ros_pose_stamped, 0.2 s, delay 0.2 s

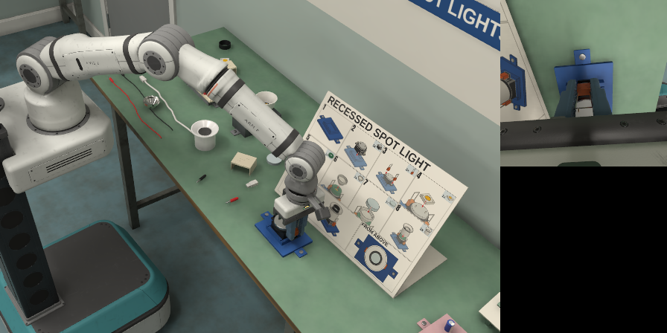R 342 -649 48, -1 0 -100, -100 9 1, 18. Camera -342 -1278 1086, 48 56 -67, 78 -62 4
pose: {position: {x: 0.3418, y: -0.6494, z: 0.0476}, orientation: {x: 0.676, y: -0.737, z: -0.002, w: 0.002}}
gripper: {position: 0.0179}

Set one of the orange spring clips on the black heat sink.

pose: {position: {x: 0.3414, y: -0.6489, z: 0.0642}, orientation: {x: 0.676, y: -0.737, z: -0.002, w: 0.002}}
gripper: {position: 0.0002}
